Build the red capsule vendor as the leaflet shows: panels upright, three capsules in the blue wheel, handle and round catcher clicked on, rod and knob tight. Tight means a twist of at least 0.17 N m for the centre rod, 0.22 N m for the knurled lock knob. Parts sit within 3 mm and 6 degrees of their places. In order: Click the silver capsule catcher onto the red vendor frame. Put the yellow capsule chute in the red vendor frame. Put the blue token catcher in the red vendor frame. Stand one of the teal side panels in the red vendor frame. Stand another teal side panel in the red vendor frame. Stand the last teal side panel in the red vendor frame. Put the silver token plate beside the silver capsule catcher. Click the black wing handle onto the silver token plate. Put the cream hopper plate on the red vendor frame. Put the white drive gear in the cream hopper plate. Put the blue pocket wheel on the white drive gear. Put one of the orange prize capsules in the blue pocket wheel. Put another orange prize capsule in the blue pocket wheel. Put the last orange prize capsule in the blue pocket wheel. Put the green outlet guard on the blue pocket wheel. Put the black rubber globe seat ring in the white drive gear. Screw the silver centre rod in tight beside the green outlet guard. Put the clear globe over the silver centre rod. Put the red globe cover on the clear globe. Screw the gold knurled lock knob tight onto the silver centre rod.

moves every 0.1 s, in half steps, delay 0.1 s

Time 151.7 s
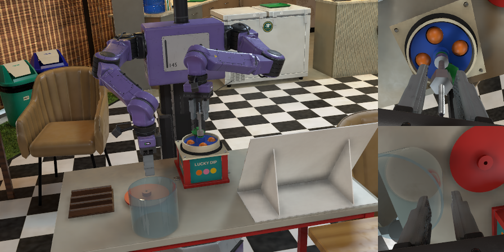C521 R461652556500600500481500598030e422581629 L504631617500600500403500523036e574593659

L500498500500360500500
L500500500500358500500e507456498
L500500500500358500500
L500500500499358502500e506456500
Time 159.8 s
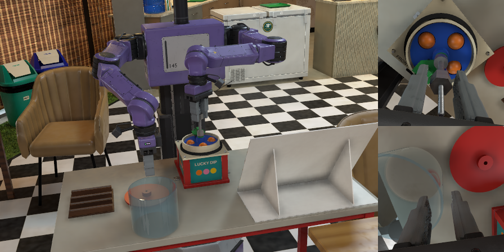C521 R462652557500600500481500598030e422582629 L504631617500600500439500420036e576579658

L500500500499358502500
L500500500499358502500e499452504
L501500498500358500500e493456502
L500500500500360500500
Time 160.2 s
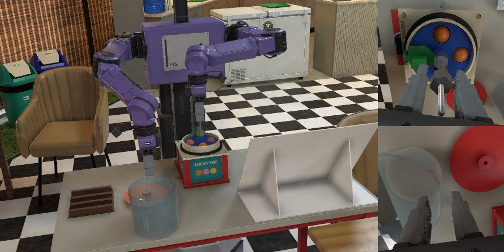C521 R462652557500600500481500598030e422581629 L503631617500600499513499401036e576572659

L500498500500358500500e492450506
L502498501500358500500
L502498501499358502500e490452507
L500498500499358502500
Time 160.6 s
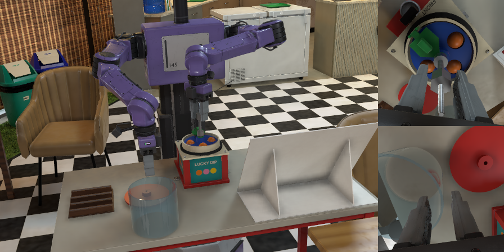C521 R461652557500600500481500598030e422581629 L503631617500600500578499438036e575564659

L500500500499358502500e485454508
L500500500499358502500
L500500500500358500500e477454508
L500498500500358500500
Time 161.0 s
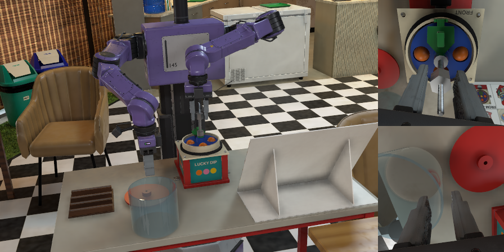C521 R461652557500600500481500598030e422581629 L503631617500600499599500511036e572556661

L500498500500360500500e474454511
L500498500499360502500
L500500500499370502500e473456515
L500500500499384502500
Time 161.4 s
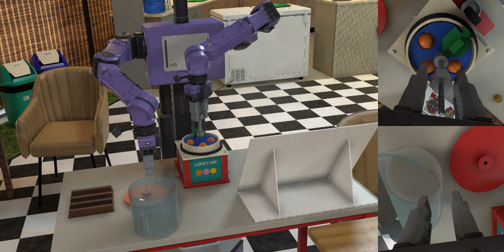C521 R461652557500600500481500598030e422581629 L503631617501600500564500577036e568548662

L502500501500420500500
hold
hold
L500498500500496500464
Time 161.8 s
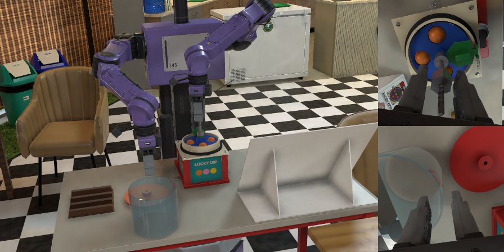C521 R461652557500600500481500598030e422582629 L504631617500600500518500598036e564543664

hold
hold
hold
L500500500500506500500
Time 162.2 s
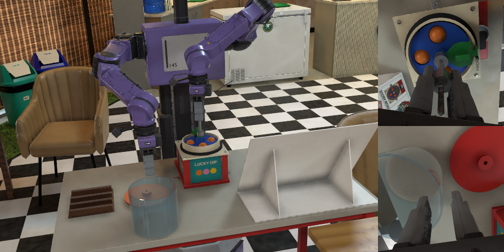C521 R462652557500600500481500598030e422582629 L504631617500600500516500599022e564543664

L500500500500532500500
L500500500500564500500
L500500500500600500500
L500500500500622500500e531542486
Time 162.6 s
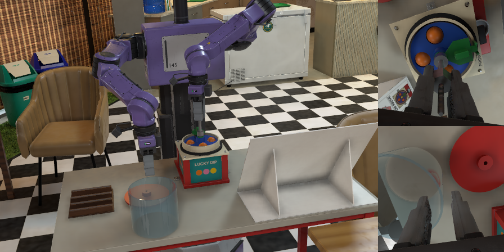C521 R461652557500600500481500598030e422582629 L504631617500600500535500594022e565544664

L500500500500634500500
L500500500500638500500e533554484
L500500500500640500500
L500500500500642500500e527556487
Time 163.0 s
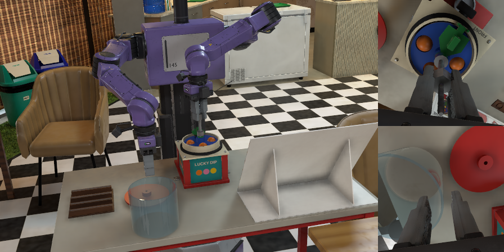C521 R461652556500600500481500598030e422581629 L503631617500600500588500547022e569550662

L500500500500642500500
L500500500500642500500e520556489
L502500501501642498500
L502500501501642498500e515554492
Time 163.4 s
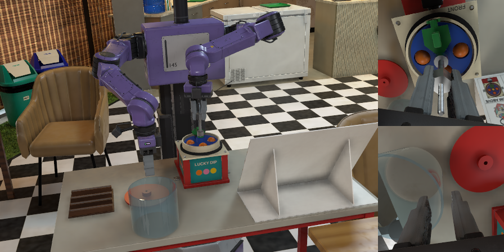C521 R461652557500600500481500598030e422581629 L503631617500600500596500472022e573558660

L502500501501642498500
L502500501501642498500e512552495
L502500501500642500500
L502500501500642500500e507552496
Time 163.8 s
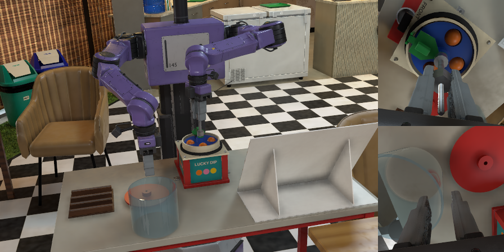C521 R461652557500600500481500598030e422581629 L503631617500600500549500413022e576566659

L502500501500642500500
L502500501500642500500e501550496
L502500501500642500500
L502500501498642499500e500550500
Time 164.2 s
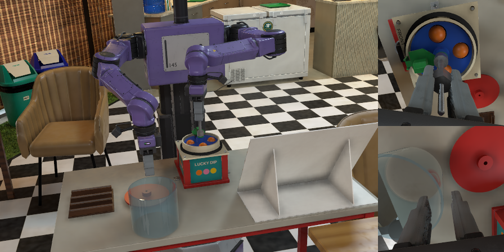C521 R461652557500600500481500598030e422581629 L503631617500600500474500403022e576574658

L502500501498642499500
L502500499498642499500e498552501
L502500499498642499500
L502500499498642499500e495552503
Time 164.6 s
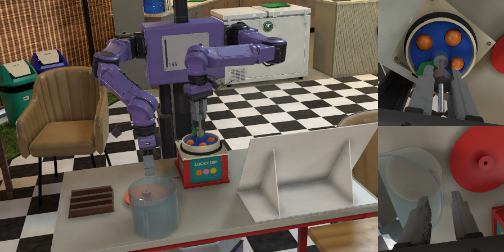C521 R461652557500600500481500598030e422581629 L503631617500600500414500449022e576581658

L502500499498642499500
L502502499498640499500e489552503
L501502498498630499500
L501500498498614499500
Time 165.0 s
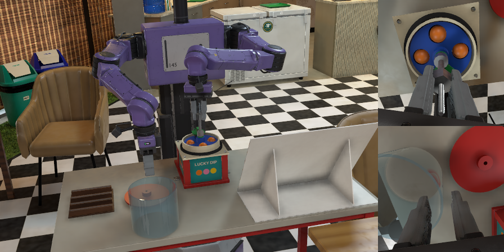C521 R461652557500600500481500598030e422581629 L503631617500600500403500524022e575589659

L501500498498580499500e493530504
hold
hold
hold
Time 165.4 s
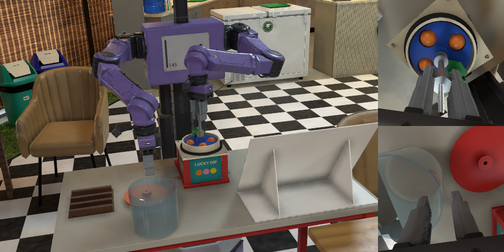C521 R461652557500600500481500598030e422581629 L503631617500600500421500562022e574594659

hold
hold
L501500498500500500514
hold
hold
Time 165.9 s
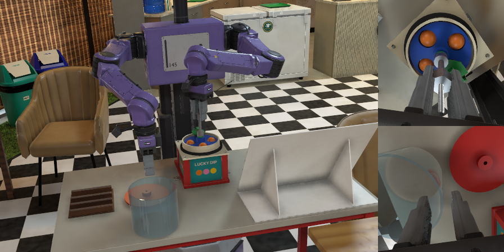C521 R461652557500600500481500598030e422581629 L503631617500600500422500563024e574594659

hold
L499500502498494499500
L499500502498468499500
L499500502500434500500
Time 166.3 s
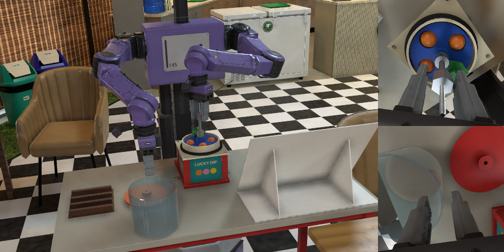C521 R462652557500600500481500598030e422581629 L504631617500600500422500563036e574594659

L499500502500400500500e509466496
L500500500500378500500
L500500500500366500500e507458496
L500498500499360502500
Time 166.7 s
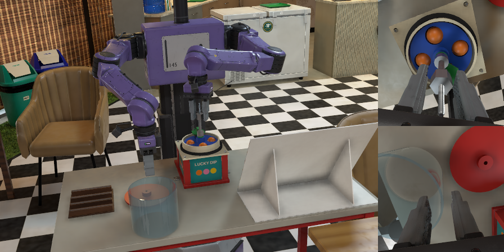C521 R462652557500600500481500598030e422581629 L503631617500600500403500523036e575590659

L500498500499358502500e507456498
L500498500499358502500
L502500501500358500500e504456499
L502500501500358500500
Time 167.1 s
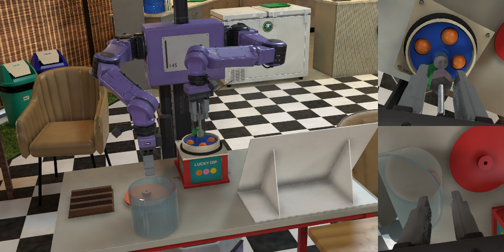C521 R461652557500600500481500598030e422582629 L503631617500600500414500449036e576582658

L500500500500358500500e498460499
L500500500500358500500
L500500500500358500500e496458501
L500498500499358502500
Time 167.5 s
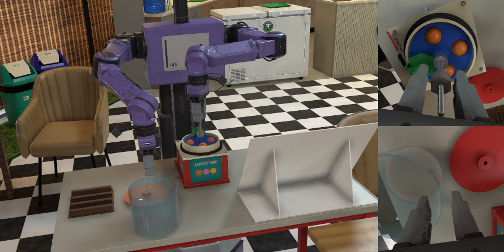C521 R461652557500600500481500598030e422581629 L503631617500600500474500403036e576575658

L500498500499358502500e496450505
L500498500499358502500e493452504
L500500500500360500500
L500498500500360500500e486454505
